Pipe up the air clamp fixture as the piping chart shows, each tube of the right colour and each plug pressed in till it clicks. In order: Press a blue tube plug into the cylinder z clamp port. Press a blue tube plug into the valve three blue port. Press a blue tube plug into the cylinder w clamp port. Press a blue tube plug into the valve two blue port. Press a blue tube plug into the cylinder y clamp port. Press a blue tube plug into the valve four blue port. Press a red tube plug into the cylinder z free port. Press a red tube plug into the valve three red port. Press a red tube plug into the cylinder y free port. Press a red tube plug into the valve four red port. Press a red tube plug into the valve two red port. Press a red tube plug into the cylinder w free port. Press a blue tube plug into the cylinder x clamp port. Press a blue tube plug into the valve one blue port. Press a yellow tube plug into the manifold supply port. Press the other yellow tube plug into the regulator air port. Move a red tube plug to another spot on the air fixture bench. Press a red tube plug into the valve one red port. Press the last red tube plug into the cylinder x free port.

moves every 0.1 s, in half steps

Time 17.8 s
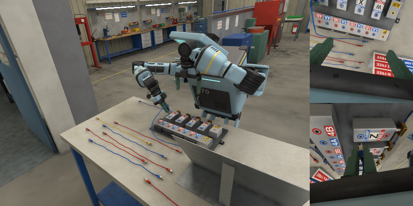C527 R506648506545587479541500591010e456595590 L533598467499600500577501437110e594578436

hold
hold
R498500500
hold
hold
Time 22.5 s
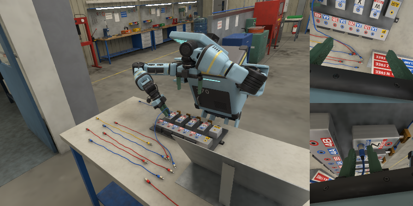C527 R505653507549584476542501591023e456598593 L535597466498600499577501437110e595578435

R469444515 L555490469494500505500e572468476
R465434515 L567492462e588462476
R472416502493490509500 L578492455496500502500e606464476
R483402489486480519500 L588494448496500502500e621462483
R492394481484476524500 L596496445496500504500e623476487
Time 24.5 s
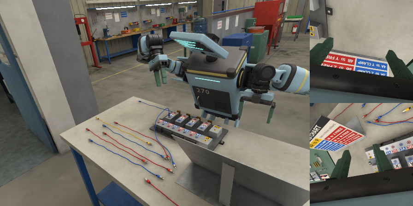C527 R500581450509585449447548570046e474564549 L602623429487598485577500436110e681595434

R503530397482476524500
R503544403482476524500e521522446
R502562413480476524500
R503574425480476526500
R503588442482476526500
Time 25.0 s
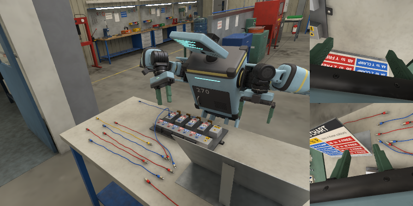C527 R502595427504577437423543547046e479571535 L602623429487598485577500436110e681595434

R504596453482476524500
R501602468482476524500
R502604476480474524500
R502606482482474524500
R503606486482476524500e482552504
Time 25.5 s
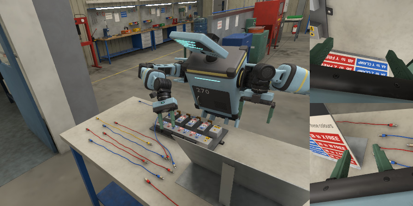C527 R503623419504566425407529521046e474586533 L602623429487598485577500436110e681595434

R503604490482476524500e486550501
R505604492484474524500e488558501
R505602492484474524500e492566499
R503598492482476524500e494568501
R501588494482476524500
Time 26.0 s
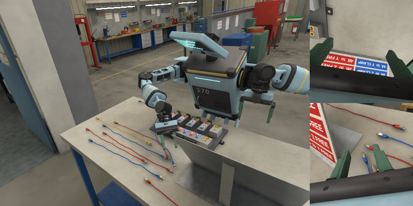C527 R504650417509555417401509495046e472602533 L602623429487598485577500436110e681595434

R502572496484476522500
R502556498489486513500
R500542498496496504500
R500522498
hold
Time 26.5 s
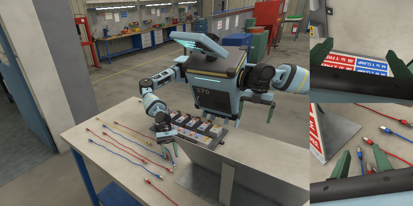C527 R504661416512550414401500486046e472614533 L602623429487598485577500436110e681595434

R500500500
hold
R502504498500498500479
R513520483500492500500
R522536472500486500500
R516536478498490500500
R503524494
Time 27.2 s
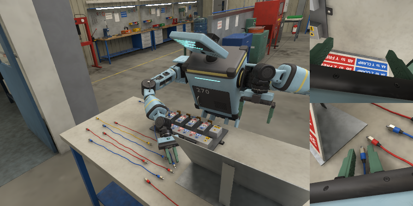C527 R507667411518550415402500479025e476615528 L602623429487598485577500436110e681595434

R500516502
R498508500
hold
hold
R500504500502500500475
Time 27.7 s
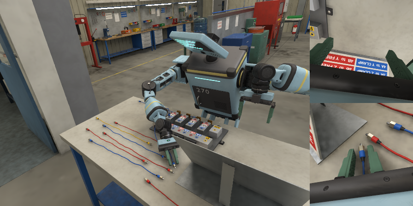C527 R507669412518549415402500479025e476617528 L602623429487598485577500436110e681595434

Re503490494
hold
hold
R498504498500500500500
hold
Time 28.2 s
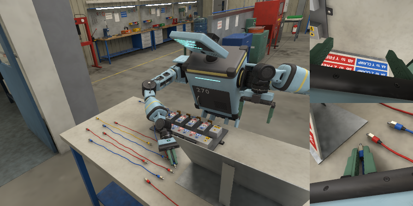C527 R507669412519549415402500478011e477615528 L602623429487598485577500436110e681595434

L500500498
hold
hold
R501484508
R501466516502502500500
R502452518509510491500
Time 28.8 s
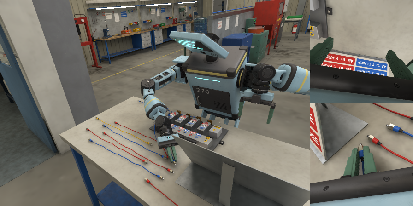C527 R507665414518551416402501480011e475614530 L602623429487598485577500436110e681595434

R502452520519518484500e494438499
R502448522524522482500e498424498
R502444526526522482500e500424502
R503442532524522482500e499434508
R505446536524524482500
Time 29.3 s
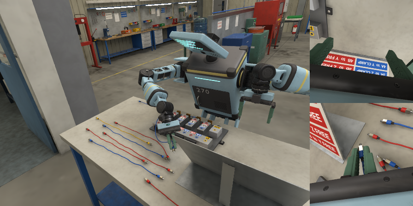C527 R508650421511566425402520503011e473596531 L602623429487598485577500436110e681595434

R505448536526524482500
R503448538526522482500
R504450540524522482500
R506452542524522482500
R506452544524524480500
